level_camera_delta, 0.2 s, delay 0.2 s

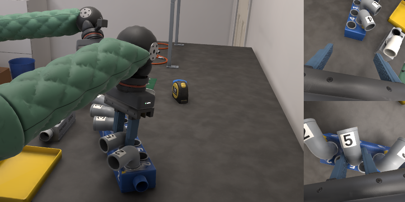R -49 385 680, -11 99 -12, -69 1 73, 30. L -142 347 1008, 25 66 -71, -94 0 -34, 90. Camera 461, 1 39 92, 100 -4 0

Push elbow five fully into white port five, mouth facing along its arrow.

R476500455500519500470 L495488513508500503500
